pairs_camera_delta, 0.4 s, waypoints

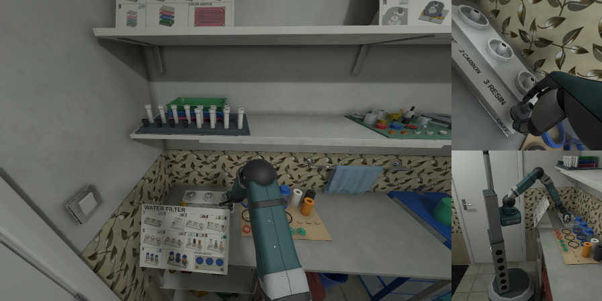R 27 345 949, 0 86 50, -16 -50 85, 23, tips 13 20 124, 18 73 125, 7 45 70. Base. Camera 847, 0 -86 -50

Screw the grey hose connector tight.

position x=+0 y=+0 z=+0 rotation rx=+0.1 ry=+0.1 rz=+0.1 grip=-16 thumb thumb_x=-16 thumb_y=+12 thumb_z=+0 index index_x=+15 index_y=-11 index_z=+0 middle middle_x=+0 middle_y=+0 middle_z=+0 | base forward=+0 left=+0 turn_left=+0.0
